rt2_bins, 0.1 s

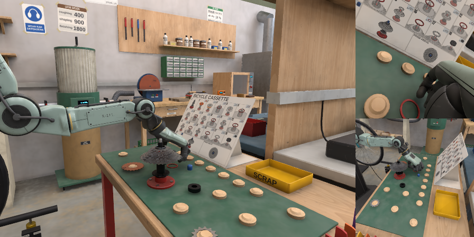R 669 185 12, -1 8 -100, 100 9 0, 27, tips 22 24 129, 22 88 130, 8 53 89, -13 49 80. Base. Camera 456 -625 340, 27 95 -18, 96 -28 0

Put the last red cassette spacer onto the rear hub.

0 129 129 125 128 128 128 195 128 128 128 128 128 128 128 128 128 128 128 128 128 128 128
